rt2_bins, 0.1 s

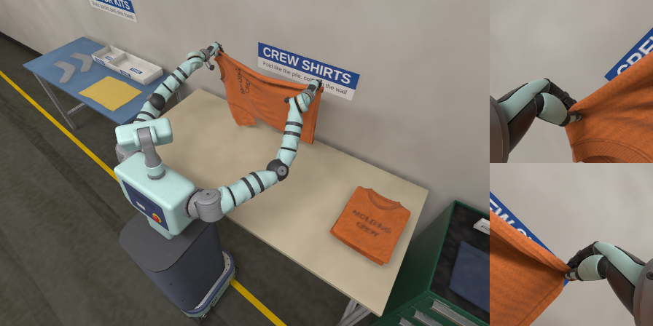R 776 -293 521, 75 -1 -66, 66 -1 75, 1, tips 8 39 104, 17 52 104, 3 54 107. L 798 284 520, 75 0 -66, -66 1 -75, 0, tips 11 -29 105, 18 -40 105, 3 -42 107. Base. Camera -291 -684 1317, 50 39 -77, 58 -81 -3

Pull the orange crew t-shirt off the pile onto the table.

0 121 128 123 127 132 128 255 128 128 128 128 128 128 128 128 128 121 128 123 130 131 128 253 128 128 128 128 128 128 128 128 128 128 128 128
